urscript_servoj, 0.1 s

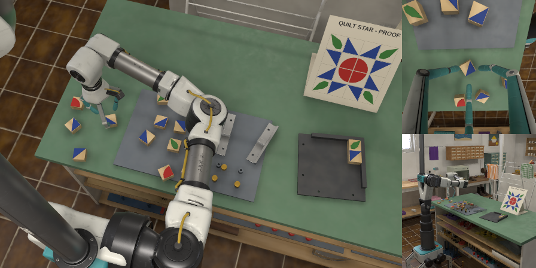R joints 81 0 -79 79 -105 98 109, 463 182 68, 0 0 -100, -85 53 0, 55, tips 0 -34 199, 29 17 199, -30 17 200. Torso joints 326. Base. Camera -72 -283 1333, 39 10 -91, 25 -97 0
servoj([1.4090, -0.0012, -1.3758, 1.3832, -1.8284, 1.7131, 1.9056])
rq_move(175)
set_thumb([0.000, -0.034, 0.199])
set_index([0.029, 0.017, 0.199])
set_middle([-0.030, 0.017, 0.200])
set_torso([0.326])
set_base([0.000, 0.000, 0.0000])

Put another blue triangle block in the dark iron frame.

servoj([1.3965, -0.0009, -1.3862, 1.3693, -1.8350, 1.7039, 1.8934])
set_thumb([0.000, -0.033, 0.199])
set_middle([-0.029, 0.017, 0.200])
